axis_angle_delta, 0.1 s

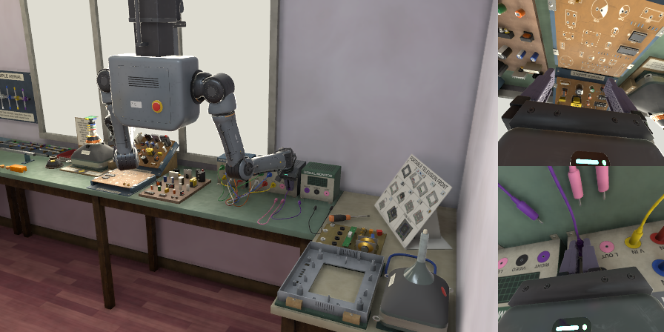R 516 -400 56, 40 -1 -92, 3 100 0, 12. L 331 440 183, 38 -1 -92, 2 100 0, 94. Base. Camera -1498 -1007 887, 87 36 -33, 38 -92 0

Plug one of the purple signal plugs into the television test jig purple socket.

right position: 1.7 -0.1 0.7; rotation: -0.03 -1.00 0.02 2.1; gripper: 0.0
left position: 0.5 0.0 0.1; rotation: -0.21 -0.98 0.02 0.2
base: 0.0 0.0 0.0
